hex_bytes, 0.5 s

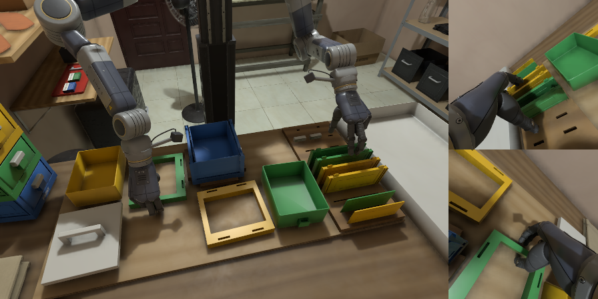R -206 596 401, -4 98 20, 17 20 -96, 34, tips 15 22 125, 23 71 125, 6 71 126, -10 40 66, -21 39 59. L 337 499 536, 3 99 -17, -19 17 97, 96, tips 15 12 123, 24 -105 124, 6 -106 125, -10 -40 66, -21 -39 60. Base. Camera 627, -2 70 71, 100 2 0

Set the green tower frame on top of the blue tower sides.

800800800800800800C437FF8618008027BF8037F87B3800800800800800800800800800800800800800000800800800800800800800800800800800800800800800800800800
